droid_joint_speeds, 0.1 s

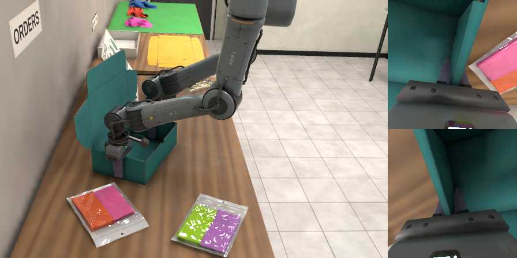R joints -7 -10 -13 76 31 -69 -4, 349 -130 24, 0 0 -100, 23 97 0, 15. L joints 2 -1 -14 70 2 -72 -1, 410 153 27, 0 0 -100, 22 97 0, 13. Torso joints 648. Base. Camera 79 1286 863, 7 -87 -49, -99 -10 5

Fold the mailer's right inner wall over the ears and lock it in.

[0.00, 0.05, -0.01, -0.04, -0.20, 0.01, 0.19, 0.88, 0.00, 0.00, 0.00, 0.01, 0.00, -0.01, 0.00, 0.89, -0.002, 0.000, 0.000, 0.00]
